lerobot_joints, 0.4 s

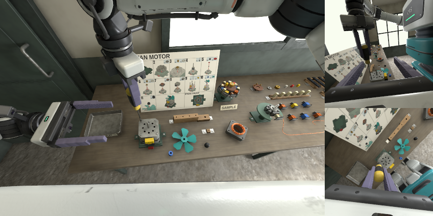R joints 111 -3 -97 80 -68 86 -45, 402 89 1055, 1 -1 -100, -80 -60 0, 28. L joints 65 88 -99 115 0 57 -123, 330 174 1038, 8 -100 -5, -100 -8 0, 112. Torso joints 395. Base. Head -1 54. Camera 143 -2 1354, 59 -1 -81, -2 -100 0
{"right_j1.pos": 111.0, "right_j2.pos": -3.4, "right_j3.pos": -96.7, "right_j4.pos": 80.3, "right_j5.pos": -68.4, "right_j6.pos": 86.4, "right_j7.pos": -45.1, "right_grip.pos": 22, "left_j1.pos": 65.5, "left_j2.pos": 87.8, "left_j3.pos": -98.5, "left_j4.pos": 115.0, "left_j5.pos": 0.4, "left_j6.pos": 57.3, "left_j7.pos": -123.3, "left_grip.pos": 88, "t1.pos": 394.5, "forward.pos": 0.0, "left.pos": 0.0, "turn_left.pos": 0.0, "pan.pos": -1.0, "tilt.pos": 53.9}

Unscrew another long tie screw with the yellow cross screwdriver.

{"right_j1.pos": 106.8, "right_j2.pos": -3.1, "right_j3.pos": -92.5, "right_j4.pos": 80.0, "right_j5.pos": -72.8, "right_j6.pos": 89.7, "right_j7.pos": -98.3, "right_grip.pos": 0, "left_j1.pos": 65.5, "left_j2.pos": 87.8, "left_j3.pos": -98.5, "left_j4.pos": 114.9, "left_j5.pos": 0.4, "left_j6.pos": 57.3, "left_j7.pos": -123.2, "left_grip.pos": 88, "t1.pos": 394.0, "forward.pos": 0.0, "left.pos": 0.0, "turn_left.pos": 0.0, "pan.pos": -1.0, "tilt.pos": 53.9}
